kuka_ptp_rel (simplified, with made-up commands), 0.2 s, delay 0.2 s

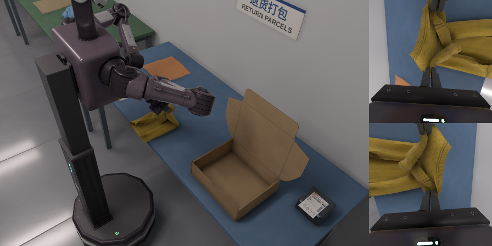R joints 72 41 -110 130 -55 -62 70, 369 -87 952, 54 11 -83, 84 0 55, 3. L joints 86 23 -122 126 -62 -56 96, 371 58 952, 54 -11 -83, -84 0 -54, 3. Torso joints 848. Base. Camera -325 -1075 2042, 45 55 -70, 79 -61 4

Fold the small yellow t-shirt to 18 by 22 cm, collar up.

R: GRIP(5.6)
L: PTP_REL {A1 0.02, A2 -0.01, A3 0.03, A4 -0.04, A5 0.01, A6 0.06, A7 -0.03}
L: GRIP(0.7)
